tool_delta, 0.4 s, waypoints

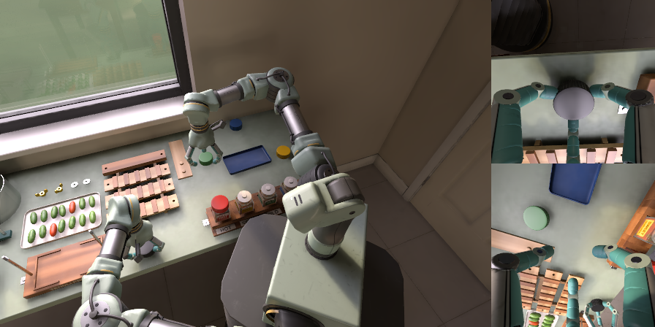R -144 791 697, 0 100 -1, 16 -1 -99, 66, tips 0 -41 143, 35 21 143, -36 20 143. L -325 913 404, 0 100 -1, -67 0 -74, 53, tips 0 36 140, 29 -16 136, -30 -17 137. Base. Camera 929, 1 76 65, 100 -1 0

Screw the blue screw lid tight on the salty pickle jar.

R531442510502499520501t500501500i500500500m500500500 L500501459500500458484t500483495i481510492m521511491 B500500500
